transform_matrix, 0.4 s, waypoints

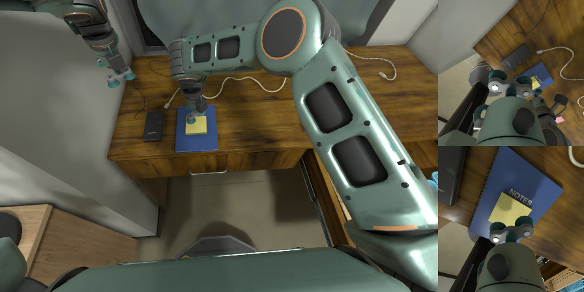R 581 40 836, 0 0 -100, 69 -72 0, 40. L 597 235 990, 0 0 -100, 61 -79 0, 40. Camera 119 -5 1372, 53 -4 -85, -8 -100 0
right matrix: 0.719 0.695 -0.003 0.581 0.695 -0.719 -0.004 0.040 -0.004 0.001 -1.000 0.836; gripper: 0.040
left matrix: 0.793 0.609 -0.003 0.597 0.609 -0.793 0.002 0.235 -0.001 -0.004 -1.000 0.990; gripper: 0.040

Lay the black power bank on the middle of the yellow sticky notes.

right matrix: 0.719 0.695 -0.006 0.569 0.695 -0.719 -0.004 -0.018 -0.007 -0.002 -1.000 0.895
left matrix: 0.579 0.816 -0.006 0.597 0.816 -0.579 0.001 0.219 -0.002 -0.005 -1.000 0.946
